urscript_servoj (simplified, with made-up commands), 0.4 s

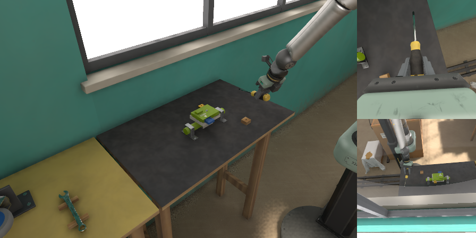R joints 89 19 8 130 -54 13 71, 73 -460 929, -8 -40 -91, -98 22 -1, 32. Torso joints 528. Camera 975 65 1513, -51 -64 -58, -77 64 -3
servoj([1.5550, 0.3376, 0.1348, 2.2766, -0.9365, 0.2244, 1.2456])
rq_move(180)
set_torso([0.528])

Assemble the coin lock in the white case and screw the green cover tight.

servoj([1.3742, 0.3535, -0.0887, 2.3128, -1.1538, 0.1007, 1.4237])
rq_move(202)
